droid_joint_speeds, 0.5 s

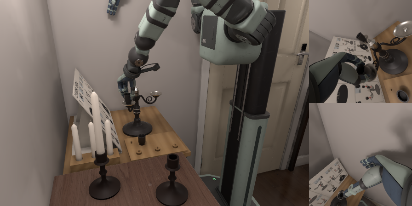R joints 170 -1 14 95 38 -50 67, 516 -205 539, 32 34 -89, 20 -94 -28, 81, tips 13 -10 103, 18 89 104, 3 90 105, -11 90 102. L joints 123 15 27 110 -1 2 -61, 472 40 203, -1 1 -100, -51 86 1, 26, tips 13 -21 104, 20 -58 106, 5 -60 105, -8 -34 51. Torso joints 806. Base. Camera 515 884 515, -16 -91 -38, -98 18 -1

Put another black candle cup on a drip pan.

[0.01, 0.00, 0.00, 0.01, 0.00, 0.00, 0.00, 0.00, 0.000, 0.000, 0.000, 0.000, 0.000, 0.000, 0.000, 0.000, 0.000, 0.000, 0.000, 0.000, -0.25, -0.30, -0.18, -0.87, -0.51, -1.57, -1.18, 0.87, 0.000, 0.005, 0.000, -0.001, -0.005, -0.001, 0.000, 0.001, 0.000, 0.000, 0.000, -0.005, 0.000, 0.000, 0.000, 0.000]
